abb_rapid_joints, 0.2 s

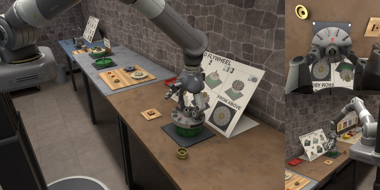R joints 48 60 30 82 -47 56 -115, 617 -295 113, 0 4 -100, -3 100 4, 54, tips 0 -41 176, 30 121 160, 0 36 178, -30 120 161. Torso joints 901. Base. Camera 135 -928 606, 35 81 -47, 90 -43 -6
MoveAbsJ [48.2,60.0,29.9,82.0,-47.3,56.0,-114.9], vmax, fine, tool0;
g_MoveTo 54.2;
Set_thumb [0.0,-41.4,175.6];
Set_index [30.3,121.0,160.3];
Set_middle [0.0,36.0,177.7];
Set_ring [-30.3,119.9,160.6];
Set_torso [901.3];
Set_base [0.0,0.0,0.0];

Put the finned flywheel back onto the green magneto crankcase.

MoveAbsJ [48.2,60.1,29.9,81.9,-47.3,56.0,-115.0], vmax, fine, tool0;
g_MoveTo 56.0;
Set_thumb [0.0,-42.8,175.9];
Set_index [30.3,124.1,157.7];
Set_middle [0.0,36.2,177.6];
Set_ring [-30.3,124.4,157.3];
Set_base [0.2,0.0,0.0];
